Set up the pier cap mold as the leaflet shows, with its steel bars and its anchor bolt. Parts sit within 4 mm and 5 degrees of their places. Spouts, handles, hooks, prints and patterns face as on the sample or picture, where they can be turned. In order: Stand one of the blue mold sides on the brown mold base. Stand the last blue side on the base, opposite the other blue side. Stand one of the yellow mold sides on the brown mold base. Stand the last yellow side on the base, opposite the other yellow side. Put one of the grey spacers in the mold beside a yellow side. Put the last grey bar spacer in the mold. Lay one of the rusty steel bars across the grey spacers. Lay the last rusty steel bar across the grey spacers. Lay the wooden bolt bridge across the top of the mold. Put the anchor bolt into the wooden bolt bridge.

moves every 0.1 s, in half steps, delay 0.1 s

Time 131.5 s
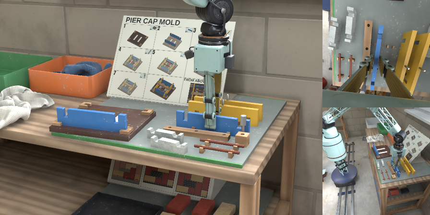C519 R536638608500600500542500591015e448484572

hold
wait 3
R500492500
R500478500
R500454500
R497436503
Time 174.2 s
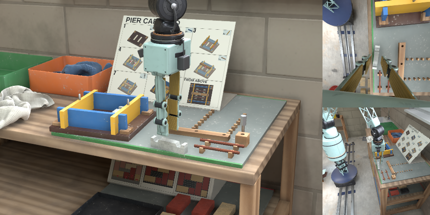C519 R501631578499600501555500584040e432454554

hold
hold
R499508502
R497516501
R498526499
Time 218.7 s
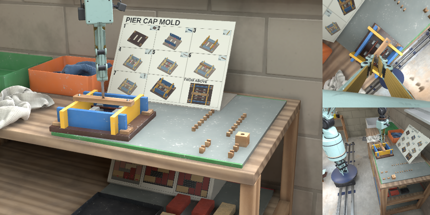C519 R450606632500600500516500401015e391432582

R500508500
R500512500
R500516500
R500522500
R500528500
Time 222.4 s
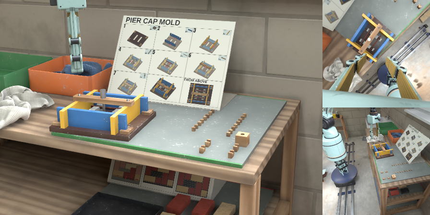C519 R433592617500600500516500401080e375417567

hold
hold
hold
hold
hold
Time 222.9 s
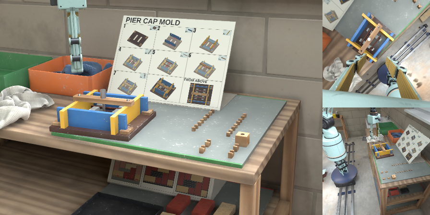C519 R433592617500600500516500401080e375417567

hold
hold
hold
hold
hold
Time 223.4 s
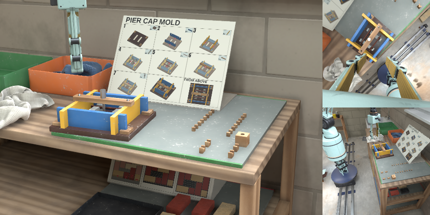C519 R433592617500600500516500401080e375417567

done
